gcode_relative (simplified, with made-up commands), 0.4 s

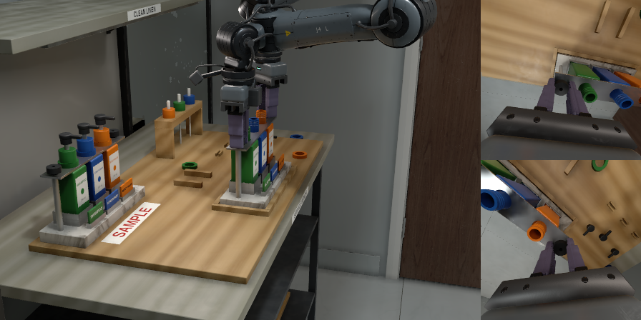R 342 -68 172, 0 0 -100, 79 -61 0, 26. L 339 169 171, 0 0 -100, 3 -100 0, 25. Base. Camera -42 1366 580, 28 -90 -34, -95 -30 0

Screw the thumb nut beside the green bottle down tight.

T1 G91 G1 X-0.3 Y-0.1 Z-0.1 A0.0 B0.0 C-35.8 S0.0
T2 G91 G1 X-0.4 Y-0.2 Z0.0 A-0.1 B0.0 C-35.7 S0.0
